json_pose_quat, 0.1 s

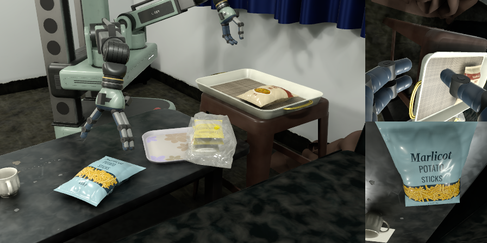R 314 -851 536, -9 -34 -94, 94 -34 3, 126, tips 0 -83 142, 12 85 142, -12 85 142. L 603 2 653, 46 -35 -82, 66 -49 57, 34, tips 0 26 145, 12 -25 147, -12 -25 147. Camera 739 -1762 1020, -20 89 -40, 98 21 -2
{"right": {"position": [0.314, -0.851, 0.536], "rotation": [0.115, 0.806, 0.564, -0.138], "gripper": 0.126, "thumb": [0.000, -0.083, 0.142], "index": [0.012, 0.085, 0.142], "middle": [-0.012, 0.085, 0.142]}, "left": {"position": [0.603, 0.002, 0.653], "rotation": [0.270, 0.853, 0.427, 0.133], "gripper": 0.034, "thumb": [0.000, 0.026, 0.145], "index": [0.012, -0.025, 0.147], "middle": [-0.012, -0.025, 0.147]}}

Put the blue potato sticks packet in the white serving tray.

{"right": {"position": [0.314, -0.851, 0.533], "rotation": [0.116, 0.806, 0.563, -0.138], "thumb": [0.000, -0.082, 0.142], "index": [0.012, 0.084, 0.141], "middle": [-0.012, 0.085, 0.141]}, "left": {"thumb": [0.000, 0.025, 0.145], "index": [0.012, -0.026, 0.147], "middle": [-0.012, -0.026, 0.147]}}
